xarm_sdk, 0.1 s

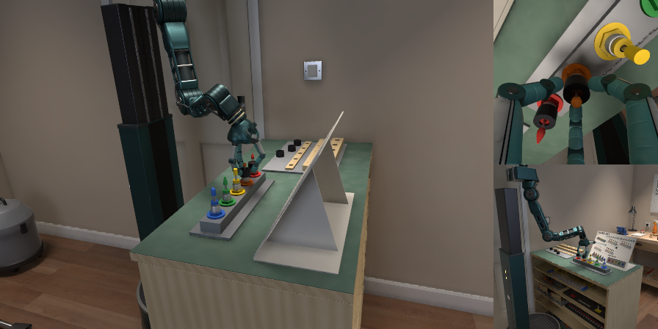R 445 -210 952, 0 -1 -100, -96 -27 1, 37, tips 0 -27 151, 23 14 151, -23 14 152. Base. Camera 905 -1141 1332, -41 85 -33, 91 42 -7
arm.set_servo_cartesian([444.7, -210.1, 952.4, 179.7, -0.2, -74.2])
arm.set_gripper_position(215)
arm.move_thumb(0.0, -26.9, 151.3)
arm.move_index(23.5, 13.5, 151.1)
arm.move_middle(-23.4, 13.5, 152.1)
base.move(0.0, 0.0, 0.0)

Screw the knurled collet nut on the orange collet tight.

arm.set_servo_cartesian([444.9, -211.6, 952.3, 179.8, -0.1, -45.7])
arm.set_gripper_position(233)
arm.move_thumb(0.0, -28.6, 152.4)
arm.move_index(24.2, 14.4, 152.2)
arm.move_middle(-25.2, 14.4, 152.1)
base.move(-0.1, 0.0, 0.0)
